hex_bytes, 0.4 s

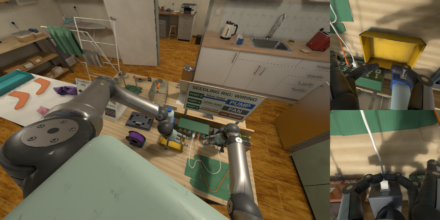R 379 788 308, 1 100 1, -95 0 32, 0, tips 0 -13 129, 23 95 136, 0 5 131, -23 95 135. L 53 727 331, 24 96 17, -93 18 32, 24, tips 0 22 129, 23 -102 129, 0 -20 131, -23 -103 129. Base. Camera 835, 0 78 63, 100 0 0

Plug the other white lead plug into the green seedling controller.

82B8037FF800800800FFF8008008008008008008008008008008008008038027FD800800800CFD800800800800800800800800800800800800800800800
